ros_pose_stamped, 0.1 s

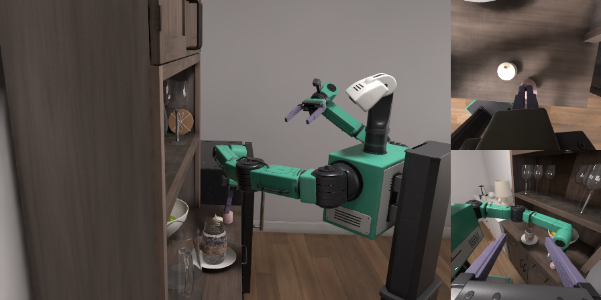R 402 -102 424, -8 93 -35, 100 6 -7, 80. L 573 86 61, 9 11 -99, 82 -57 1, 4. Camera -432 1052 700, 70 -66 -27, -68 -73 2
right_pose: {position: {x: 0.4025, y: -0.1019, z: 0.4238}, orientation: {x: -0.576, y: -0.586, z: -0.368, w: 0.434}}
right_gripper: {position: 0.0800}
left_pose: {position: {x: 0.5734, y: 0.0856, z: 0.0609}, orientation: {x: -0.884, y: -0.461, z: -0.066, w: 0.030}}
left_gripper: {position: 0.0035}

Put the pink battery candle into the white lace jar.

right_pose: {position: {x: 0.4024, y: -0.1017, z: 0.4239}, orientation: {x: -0.576, y: -0.587, z: -0.369, w: 0.433}}
left_pose: {position: {x: 0.5734, y: 0.0850, z: 0.0681}, orientation: {x: -0.884, y: -0.461, z: -0.066, w: 0.030}}
left_gripper: {position: 0.0002}
